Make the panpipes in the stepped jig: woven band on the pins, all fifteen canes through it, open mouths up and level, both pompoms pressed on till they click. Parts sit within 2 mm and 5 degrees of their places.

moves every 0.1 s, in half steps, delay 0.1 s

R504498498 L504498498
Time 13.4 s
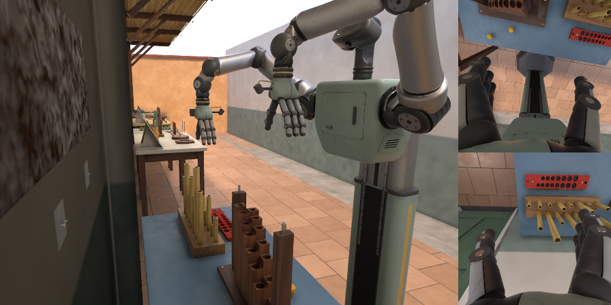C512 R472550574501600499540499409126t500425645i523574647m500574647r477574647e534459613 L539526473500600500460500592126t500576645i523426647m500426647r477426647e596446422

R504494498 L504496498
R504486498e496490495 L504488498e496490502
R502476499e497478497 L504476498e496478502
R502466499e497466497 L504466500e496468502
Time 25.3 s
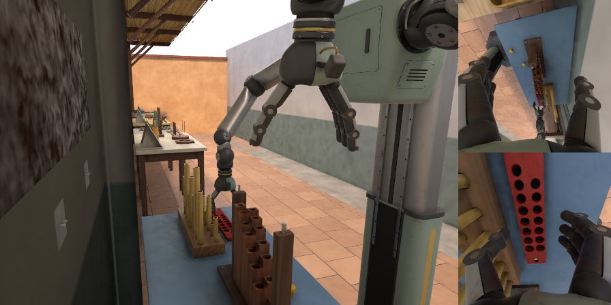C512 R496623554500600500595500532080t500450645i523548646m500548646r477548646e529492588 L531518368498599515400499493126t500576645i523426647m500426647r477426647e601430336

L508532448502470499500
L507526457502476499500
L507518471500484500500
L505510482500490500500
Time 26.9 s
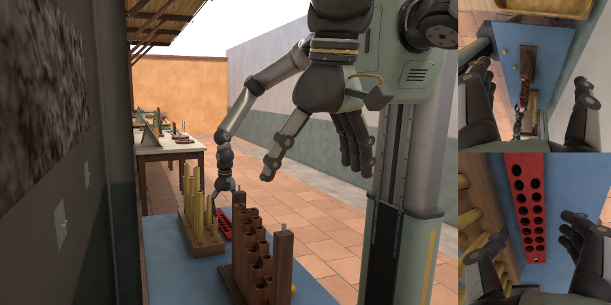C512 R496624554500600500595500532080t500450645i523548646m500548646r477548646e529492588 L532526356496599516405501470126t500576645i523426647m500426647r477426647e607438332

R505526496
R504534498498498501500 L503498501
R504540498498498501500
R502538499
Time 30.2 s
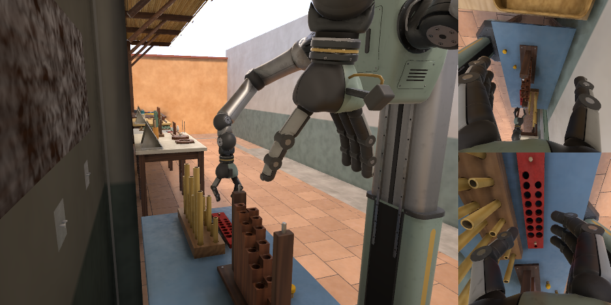C512 R498604542501600499595500532051t500465645i523534647m500534647r477534647e530485592 L532526356496599516405501469126t500576645i523426647m500426647r477426647e607438332

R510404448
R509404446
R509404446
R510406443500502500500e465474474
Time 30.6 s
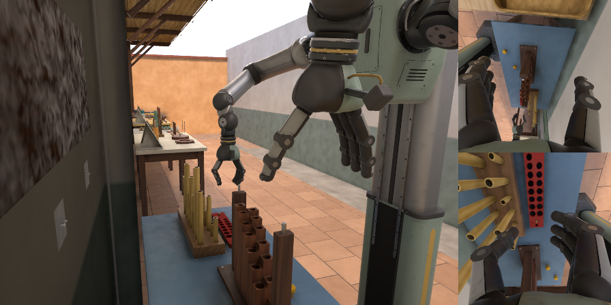C512 R500583530500600499595500532051t500465645i523534647m500534647r477533647e527479592 L532526356496599516405501470126t500576645i523426647m500426647r477426647e607438332

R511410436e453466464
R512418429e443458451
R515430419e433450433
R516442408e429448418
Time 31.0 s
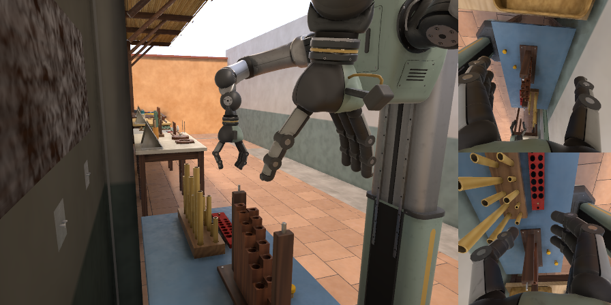C512 R502564517500600499595500532051t500465645i523534647m500534647r477533647e518471585 L532526356496599516405501470126t500576645i523426647m500426647r477426647e607438332

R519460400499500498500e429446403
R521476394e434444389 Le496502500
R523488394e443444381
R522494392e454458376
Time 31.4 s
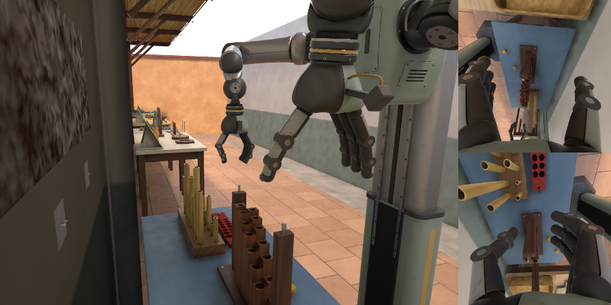C512 R506555496500600500595500531051t500465645i523534647m500534647r477533647e504459565 L532526356496599516405501470126t500576645i523426647m500426647r477426647e607438332

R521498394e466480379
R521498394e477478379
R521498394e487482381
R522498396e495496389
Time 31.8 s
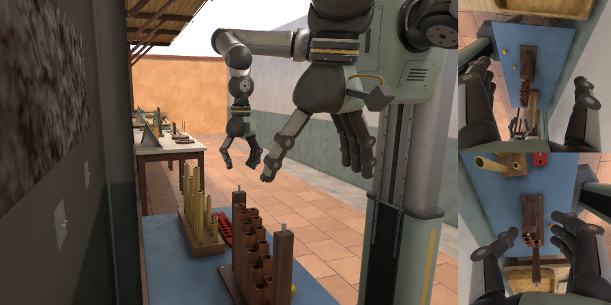C512 R510554472500600500595500531051t500465645i523534647m500534647r477533647e496452538 L532526355496599516405501470126t500576645i523426647m500426647r477426647e607438332

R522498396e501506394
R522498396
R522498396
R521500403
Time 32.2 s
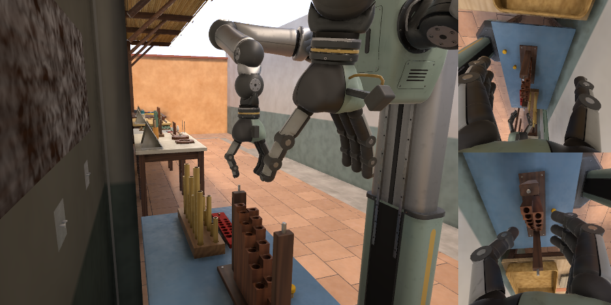C512 R515554448500600500595500531051t500465645i523534647m500534647r477533647e496452514 L532526355495599516405501469126t500576645i523426647m500426647r477426647e607438332

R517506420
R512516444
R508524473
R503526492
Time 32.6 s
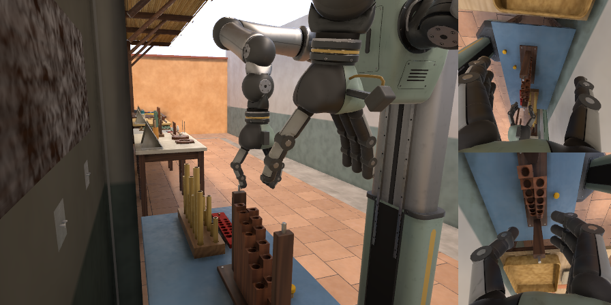C512 R519556430501600500595500531051t500465645i523534647m500534647r477533647e501455496 L532526355496599517405501469126t500576645i523426647m500426647r477426647e607438332

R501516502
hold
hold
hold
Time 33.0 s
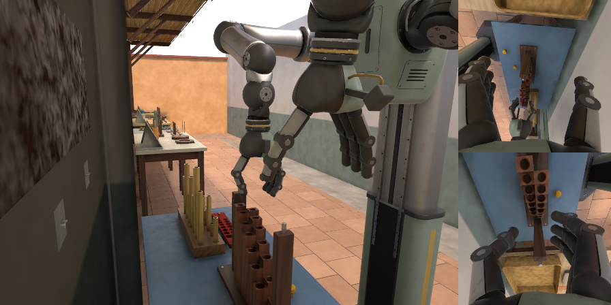C512 R519560429500600499595500532051t500465645i523534647m500534647r477533647e501457495 L532526356496599516405501470126t500576645i523426647m500426647r477426647e607438332

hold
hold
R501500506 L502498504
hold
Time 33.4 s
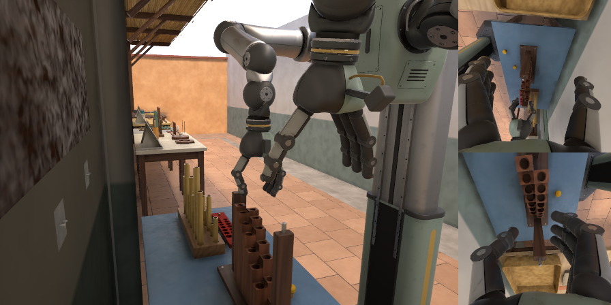C512 R519559429500600499595500532051t500465645i523534647m500534647r477533647e501457495 L532526355495599517405501469126t500576645i523426647m500426647r477426647e607438332

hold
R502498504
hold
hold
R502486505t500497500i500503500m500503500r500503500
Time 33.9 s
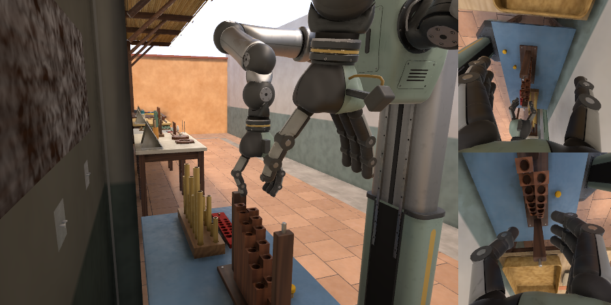C512 R519560429500600499595500532051t500465645i523534647m500534647r477533647e501458495 L532526355496599517405501470126t500576645i523426647m500426647r477426647e607438332

R504476514501502497500t500494500i500506500m500506500r500506500
R509478535t500490500i500510500m500510500r500510500
R516486561t500488500i500511500m500511500r500511500e485486546
R523492586t500488500i500512500m500512500r500512500e485486559
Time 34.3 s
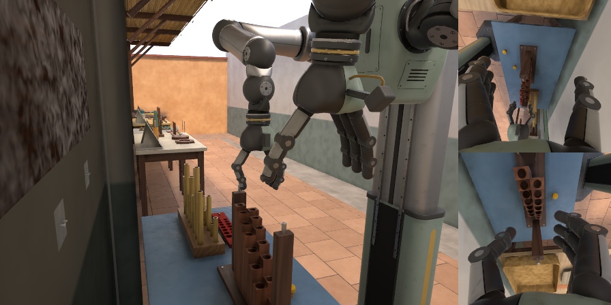C512 R520556434501600500595499531064t500459645i523540647m500541647r477540647e500456498 L532526355496599517405501470126t500576645i523426647m500426647r477426647e607438332

R527496602t500488500i500512500m500512500r500512500
R531500609500500500500t500488499i500512499m500512499r500512499
R529500610t500490499
R528500608r500505500
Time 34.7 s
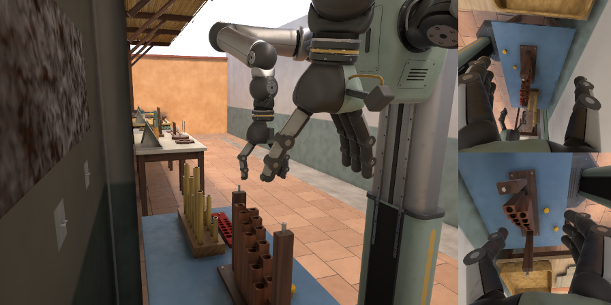C512 R525555456501600499595499531092t500445645i523554647m500555647r477554647e496454515 L532526356496599517405501470126t500576645i523426647m500426647r477426647e607438332

R525504605
R518514606m500501500
R510524607e510510596
R500536605500502500500
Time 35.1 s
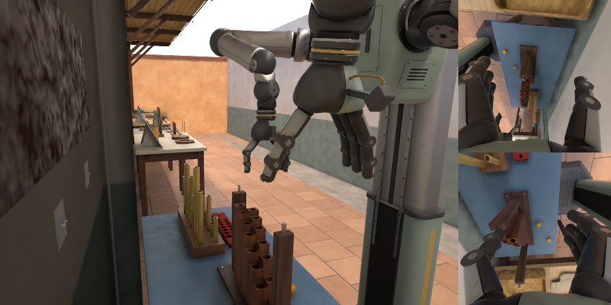C512 R529558479501600500595499531099t500441645i523557646m500557646r477558647e495455535 L532526355495599517405501469126t500576645i523426647m500426647r477426647e607438332

R488546597
R479560590
R471566583
R466570576
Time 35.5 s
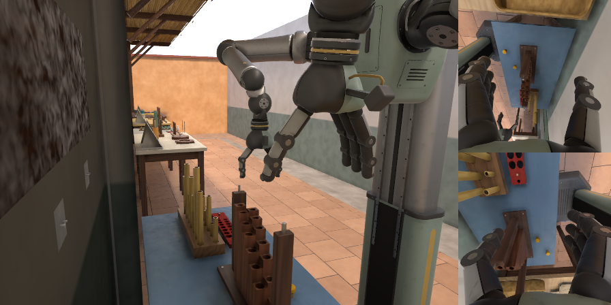C512 R526569499502600499595499530099t500441645i523557646m500558646r477558647e501461558 L532526356495599517405501469126t500576645i523426647m500426647r477426647e607438332

R464572573
R464572571e545540568
R462572573501500502500
R464572573e541534548
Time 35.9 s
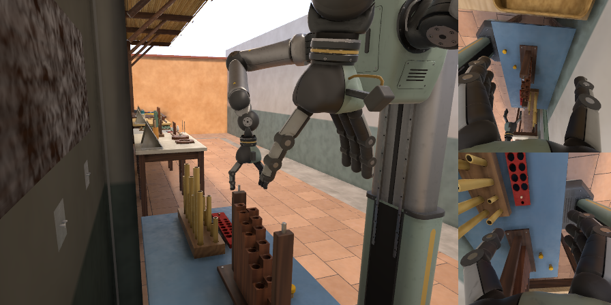C512 R517585514502600500595499530100t500441645i523557646m500558646r477558647e510469575 L532526355496599517405501469126t500576645i523426647m500426647r477426647e607439332

R464572571e537532538
R464572573500502500500
R465572570
R466574567
